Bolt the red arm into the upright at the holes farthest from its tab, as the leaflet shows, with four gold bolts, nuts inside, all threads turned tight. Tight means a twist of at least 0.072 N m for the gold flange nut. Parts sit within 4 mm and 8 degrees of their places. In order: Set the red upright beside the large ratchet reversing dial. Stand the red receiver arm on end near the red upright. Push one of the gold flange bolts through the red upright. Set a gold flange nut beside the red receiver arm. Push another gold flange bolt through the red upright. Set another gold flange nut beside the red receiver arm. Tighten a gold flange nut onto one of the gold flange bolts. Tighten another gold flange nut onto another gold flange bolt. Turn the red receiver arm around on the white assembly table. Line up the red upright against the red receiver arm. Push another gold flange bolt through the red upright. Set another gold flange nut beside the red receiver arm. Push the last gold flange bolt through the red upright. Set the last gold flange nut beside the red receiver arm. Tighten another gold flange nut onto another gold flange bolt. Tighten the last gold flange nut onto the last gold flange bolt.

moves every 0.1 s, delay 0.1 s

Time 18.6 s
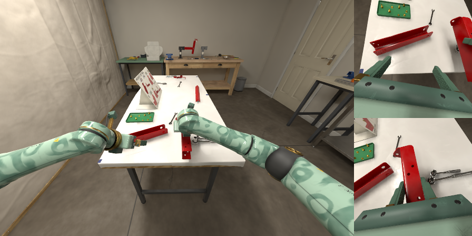C535 R515599371499574567600500502040e578568301 L456594344513574566598500481110e386561274 E500535

hold
hold
hold
hold
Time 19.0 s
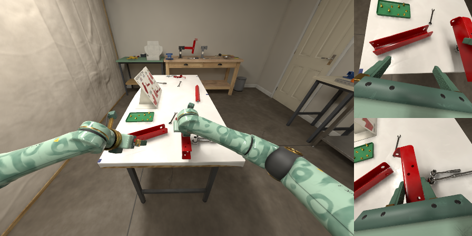C535 R515599371499574567600500502040e579568301 L456594344513574565598500481110e386561273 E500535

hold
hold
hold
R499508498
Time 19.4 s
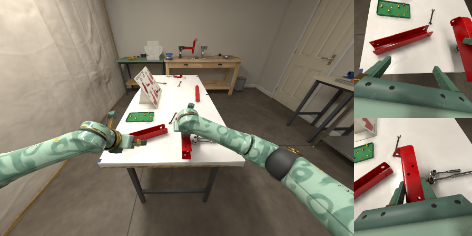C535 R515599371499574567600500502040e579568301 L456594344513574565598500481110e386561273 E500535

R498519498
R498529497500499500500
R499533497
R499527497
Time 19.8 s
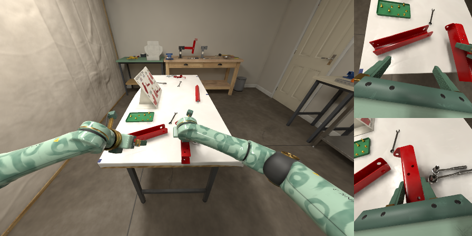C535 R514610371498574567600500502040e578572299 L456594344513575565598500481110e386561273 E500535

R500517498
R500507498
hold
hold
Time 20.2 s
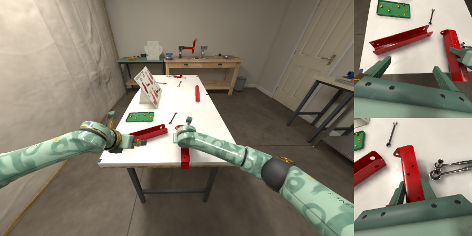C535 R514617371498574567600500502040e578575298 L456594344513574565598500481110e386561273 E500535

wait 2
R500498500
R500499501
R500499503
R500500504
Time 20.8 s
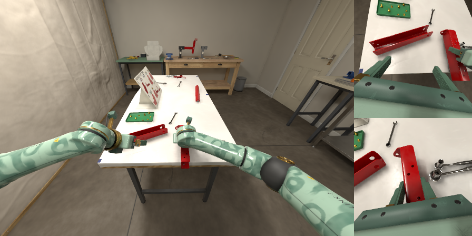C535 R514618371498574567600500502040e577575298 L456594344513574565598500481110e386561273 E500535

R500500503
R499499502
hold
hold
